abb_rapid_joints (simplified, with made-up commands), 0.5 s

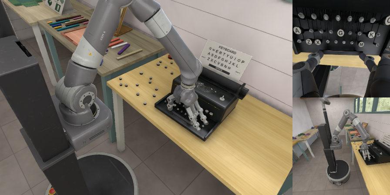R joints -9 31 -43 118 17 49 20, 476 -215 65, 0 -2 -100, 7 -100 2, 114, tips 0 -68 175, 30 124 158, 0 68 178, -30 123 158. Torso joints 684. Base. Camera -137 -575 784, 52 53 -67, 74 -67 5
MoveAbsJ [-9.4,30.7,-42.9,118.1,17.5,48.8,20.5], v10, fine, tool0;
g_MoveTo 113.6;
Set_thumb [0.0,-68.4,175.2];
Set_index [30.3,124.2,157.5];
Set_middle [0.0,68.5,178.4];
Set_ring [-30.3,123.1,158.5];
Set_torso [683.9];
Set_base [0.0,0.0,0.0];

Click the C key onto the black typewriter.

MoveAbsJ [-8.6,30.5,-42.7,117.8,17.3,49.8,19.7], v10, fine, tool0;
g_MoveTo 112.4;
Set_thumb [0.0,-68.7,176.3];
Set_index [30.3,125.5,157.0];
Set_middle [0.0,66.6,178.3];
Set_ring [-30.3,125.5,156.1];
